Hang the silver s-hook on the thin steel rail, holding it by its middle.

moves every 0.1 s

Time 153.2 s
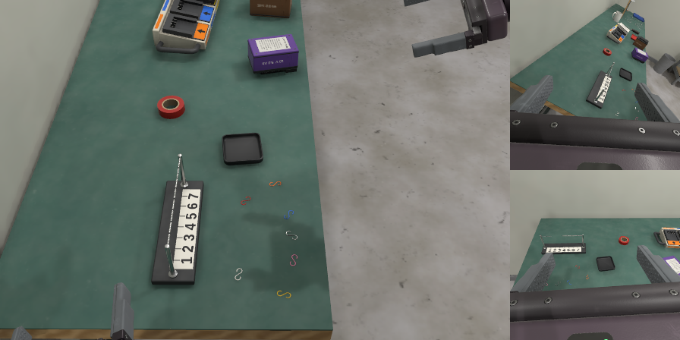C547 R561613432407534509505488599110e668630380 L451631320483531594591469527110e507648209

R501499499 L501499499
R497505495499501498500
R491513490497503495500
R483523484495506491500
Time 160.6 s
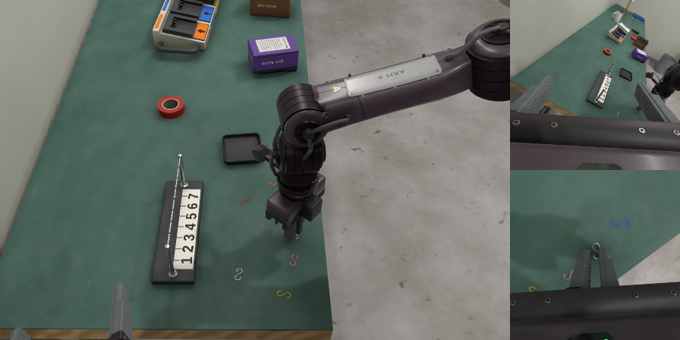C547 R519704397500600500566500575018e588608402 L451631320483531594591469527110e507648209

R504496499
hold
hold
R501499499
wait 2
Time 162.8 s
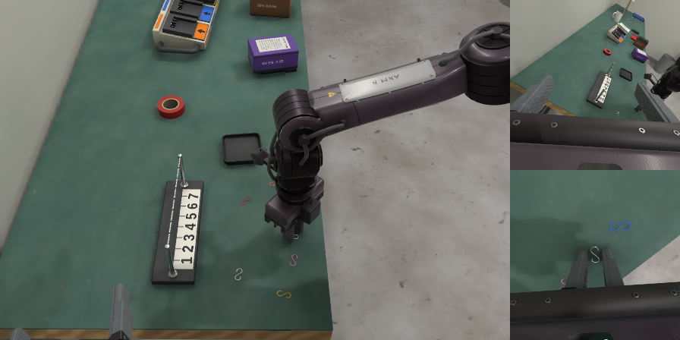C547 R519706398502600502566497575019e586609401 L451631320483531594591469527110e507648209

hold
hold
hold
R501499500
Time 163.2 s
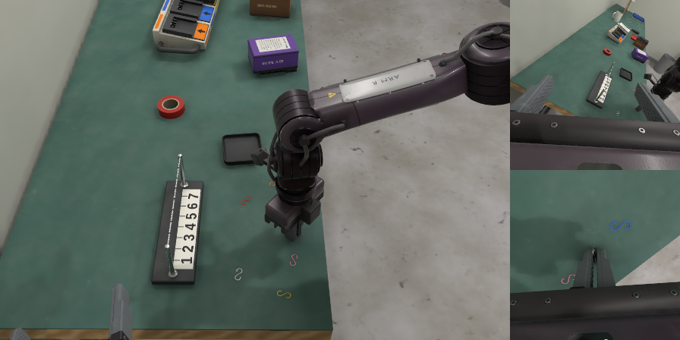C547 R519706398502600502566497575005e586609401 L451631319483531594591469527110e507648209

R501496500499500501500
R501493500498500502500
R502494500498500502500
hold
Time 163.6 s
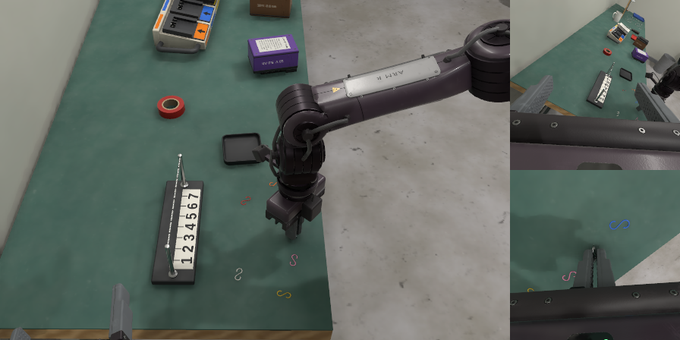C547 R519704398500600500566500575005e588609402 L451631320483531594591469527110e507648209

hold
hold
hold
hold
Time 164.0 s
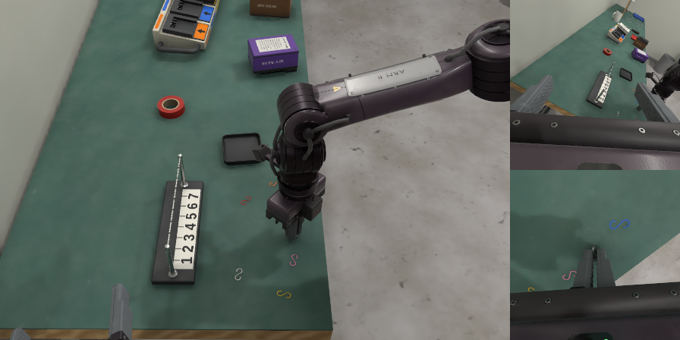C547 R519704398500600500566500575005e588609402 L451631320483531594591469527110e507648209

R501499500500500500495
hold
hold
hold
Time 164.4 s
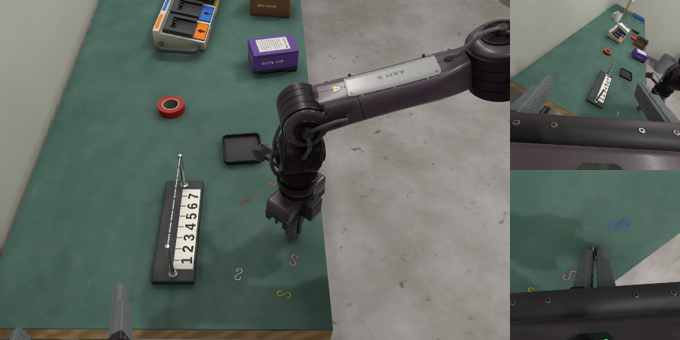C547 R519704398500600500566500575005e588609402 L451631320483531594591469527110e507648209

hold
R502500500
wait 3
R502499500
R501494500501500501500
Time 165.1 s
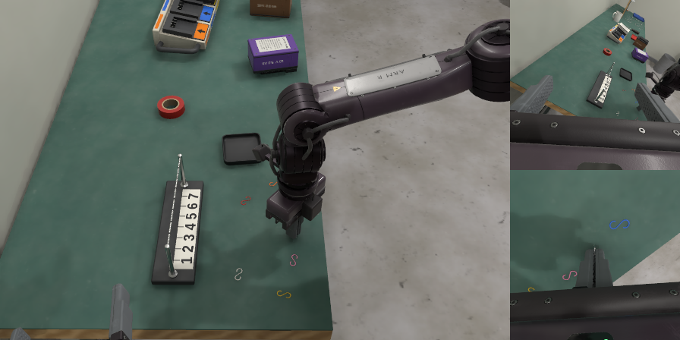C547 R519704398500600500566500575001e588609402 L451631320483531594591469527110e507648209

R499487500501499503500
R497482500502496506500
R494480500504493510500
R489478500505491513500
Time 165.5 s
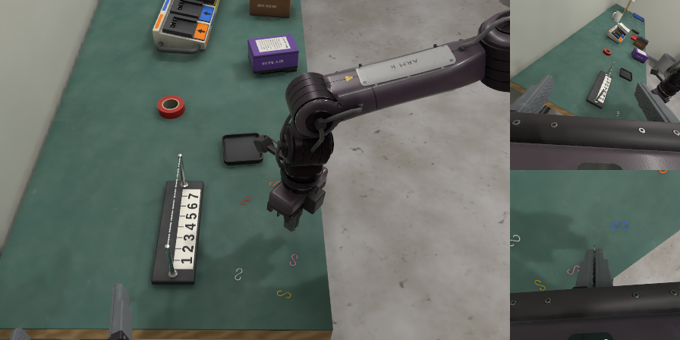C547 R518698398494600502563502578001e593606405 L451631320483531594591469526110e507648209

R484476500505490515500
R480477500506490515500
R476479499506490515500
R473481499506490515500
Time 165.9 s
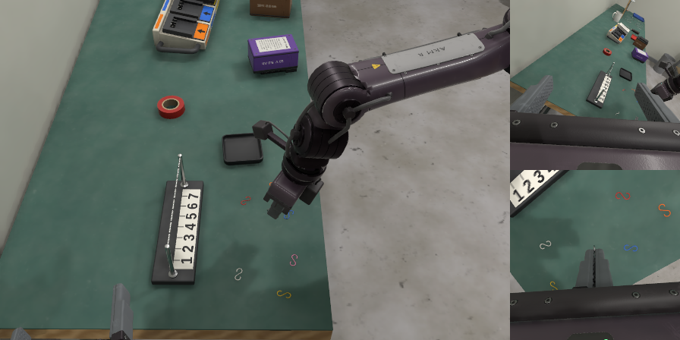C547 R508687398468594508547508588001e600603407 L451631320483531594591469526110e507648209

R472482500505490515500
R470484500505490515500
R469486500506490515500
R469488500506490515500e500502500
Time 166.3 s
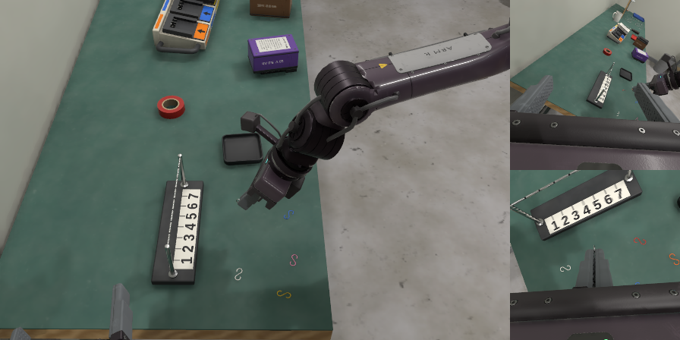C547 R496681398449586509533509594001e602604407 L451631320483531594591469527110e507648209

R469490500506490515500
R470493499506490515500
R472496499505489515500
R474498500505489516500
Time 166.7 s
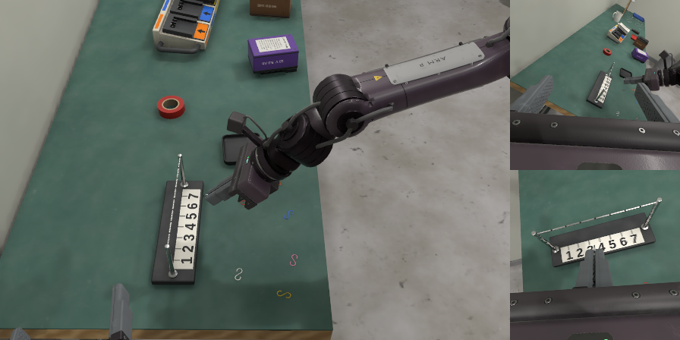C547 R482678397430571507516506598001e602607407 L451631319483531594591469527110e507648209

R476500500506490515500
R480502500504493512500
R485504499503495508500
R490506499501497504500
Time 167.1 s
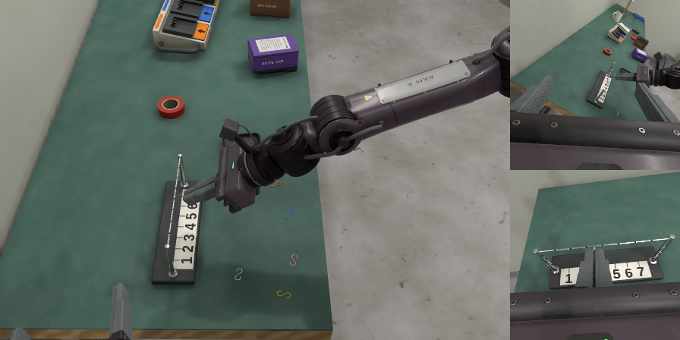C547 R471678398417556502503501600001e599612405 L451631320483531594591469527110e507648209

R493505500
R497503500
hold
hold
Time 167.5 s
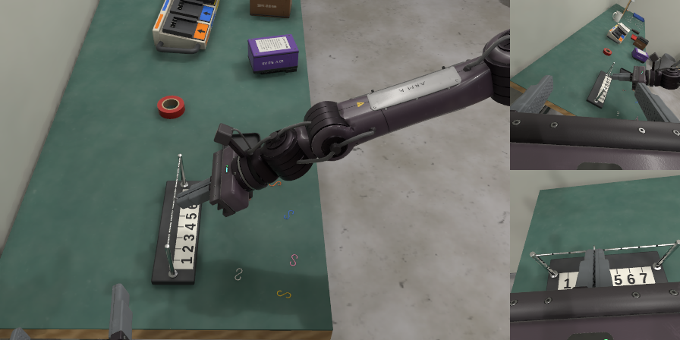C547 R468680398416555500501501600001e597613404 L451631320483531594591469527110e507648209

R501501499
R499502500
R498502500
R498502499
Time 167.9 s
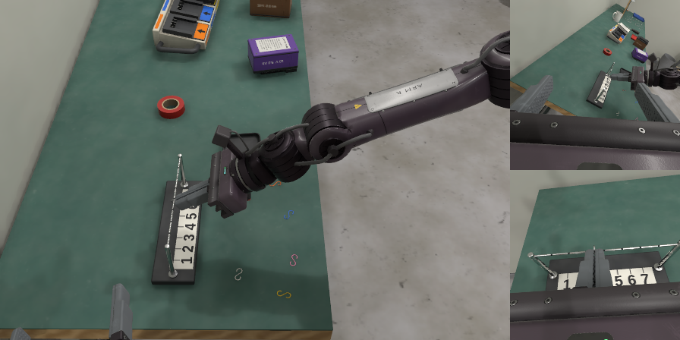C547 R467681397416555500501501600001e596614404 L451631320483531594591469527110e507648209

R499502500
R501502501
R501502500
R502502500
